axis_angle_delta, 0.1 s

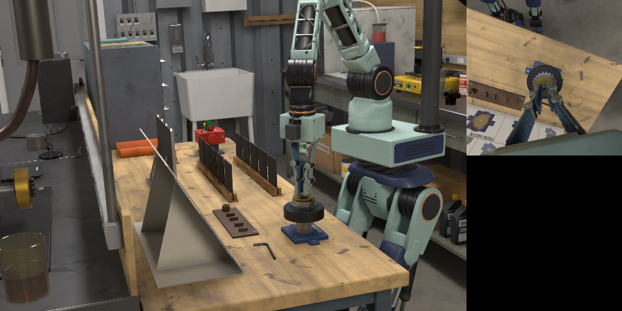R 444 221 969, 0 -1 -100, -34 94 -1, 12. Base. Camera 1286 1398 1419, -47 -85 -24, -87 49 -5

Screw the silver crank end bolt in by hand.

position: 0.0 0.0 0.0; rotation: -0.37 -0.05 -0.93 0.1; gripper: 0.6
base: 0.0 0.0 0.0
